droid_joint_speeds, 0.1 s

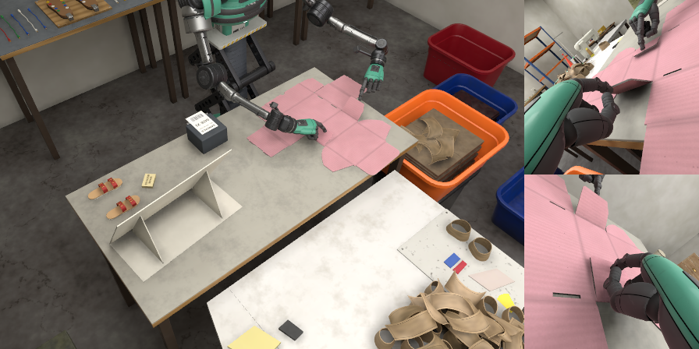R joints 34 16 -15 63 73 -60 -69, 592 -119 -1, 17 30 -94, 46 82 34, 0, tips 33 78 95, 25 106 123, 5 40 64, -10 37 59, -22 38 54. L joints 39 24 -13 56 88 -69 -81, 597 208 31, 20 -37 -91, -41 81 -42, 0, tips 33 -78 95, 29 -111 121, 5 -40 64, -10 -38 58, -22 -38 54. Torso joints 287. Base. Camera 1416 -1199 1341, -47 45 -76, 69 72 1

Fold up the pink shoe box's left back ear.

[-0.02, -0.01, -0.01, -0.01, -0.01, 0.03, -0.01, 1.00, 0.000, 0.000, 0.000, 0.007, 0.009, 0.001, 0.000, 0.000, 0.000, 0.000, 0.000, 0.000, 0.000, 0.000, 0.000, -0.12, 0.01, -0.15, 0.36, -0.02, 0.17, 0.29, 1.00, 0.000, 0.000, 0.000, 0.000, 0.000, 0.000, 0.000, 0.000, 0.000, 0.000, 0.000, 0.000, 0.000, 0.000, 0.000, 0.014, -0.001, -0.001, -0.01]
